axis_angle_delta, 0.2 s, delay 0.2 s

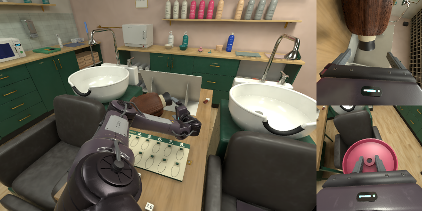R 458 -259 258, 63 43 -65, 56 -83 0, 34. L 514 686 123, 13 99 -9, -9 10 99, 110. Base. Head 62 32. Camera 96 80 600, 39 75 -53, 89 -46 0

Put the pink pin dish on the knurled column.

right position: 0.0 0.0 0.0; rotation: 0.89 -0.46 -0.02 0.1; gripper: 2.6
left position: 0.0 2.5 -1.4; rotation: -0.73 -0.68 -0.03 0.4
base: 0.0 0.0 0.0
